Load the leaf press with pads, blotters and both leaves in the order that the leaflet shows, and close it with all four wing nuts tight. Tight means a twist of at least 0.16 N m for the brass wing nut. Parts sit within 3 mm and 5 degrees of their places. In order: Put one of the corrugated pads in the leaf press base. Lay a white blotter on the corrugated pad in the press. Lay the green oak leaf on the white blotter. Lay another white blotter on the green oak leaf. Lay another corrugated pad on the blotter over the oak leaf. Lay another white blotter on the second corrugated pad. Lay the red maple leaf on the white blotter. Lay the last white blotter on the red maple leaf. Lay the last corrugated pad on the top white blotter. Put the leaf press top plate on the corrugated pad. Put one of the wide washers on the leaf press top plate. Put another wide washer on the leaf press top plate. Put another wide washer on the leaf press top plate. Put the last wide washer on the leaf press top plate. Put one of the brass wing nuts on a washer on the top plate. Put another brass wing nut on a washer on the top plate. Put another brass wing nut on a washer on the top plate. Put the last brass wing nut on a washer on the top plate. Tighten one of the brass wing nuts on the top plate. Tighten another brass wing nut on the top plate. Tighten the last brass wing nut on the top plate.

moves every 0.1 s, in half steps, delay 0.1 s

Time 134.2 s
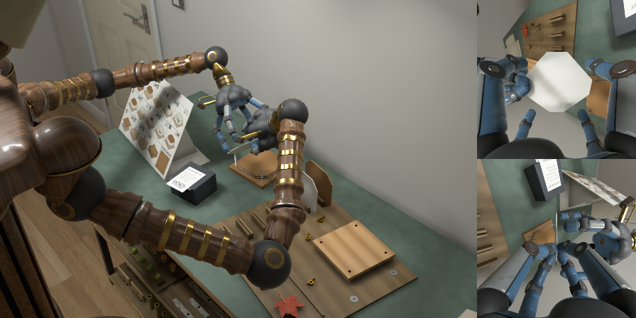C537 R502739588465570562537450578004t500489679i512501679m500512679r488500678e504728450 L496749605533569435414550510151t500586679i585500679m500415679r414500679e369719654

L503512486
L501508490
hold
hold
Lt500494500i497500500m500503500r503500500
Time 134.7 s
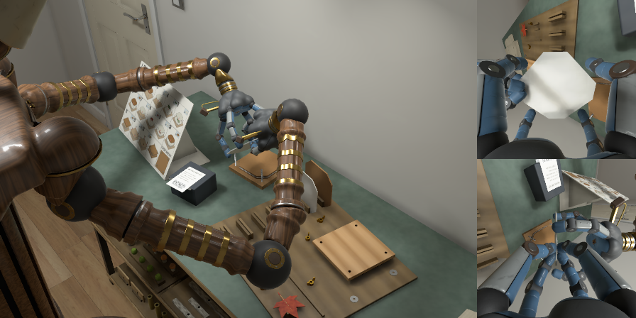C537 R502739588465570562537450578004t500488678i512501679m500512679r488500678e504728450 L497752602533569435414551510151t500586679i585500679m500415679r414501679e371722652

Lt500492500i492500500m500508500r508500500
Lt500494500i489500500m500511500r512499500
Lt500493500i495500500m500505500r505499500
Li501500500m501500500r505500500
Lt500503500i496500500m500504500
Lt500502500i492500500m500509500r507500500
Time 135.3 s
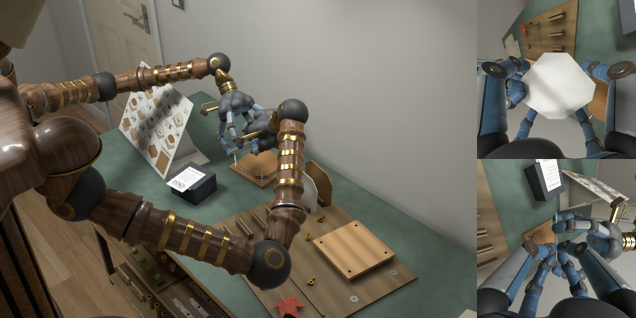C537 R502739588465570562537450578004t500488678i512500679m500512679r488500678e504729450 L497752602533569435414551510137t500578679i580500679m500421679r422500679e371722653

Li491500500r506500500
Li492500500m500506500
Li493500500
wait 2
Rt501504498i493497497m499494497r504501498 Lt500499500
Rt500501500i499500500m500499500r501500500
Rt500499500i501500500m500501500r499500500
Rt500499499i501500499m500502499r498500499 Li493499500
Rt500498499i502500499m499502499r498500499
Rt500497500i502499500m499503500r497500500
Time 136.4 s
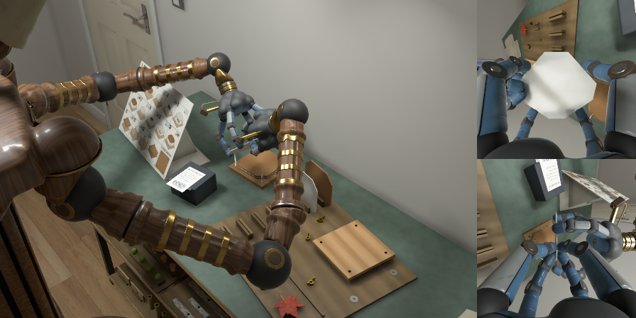C537 R501739588465570562537450578008t500486679i514501679m501514679r486499678e504729450 L497752602533569435414551510137t500580679i579501679m500423679r423501679e371722653

Rt500491500i510499500m499509500r491501501
Ri509499500m500508500
Ri506500500r495501501
Ri502500500
R499494497r499500500
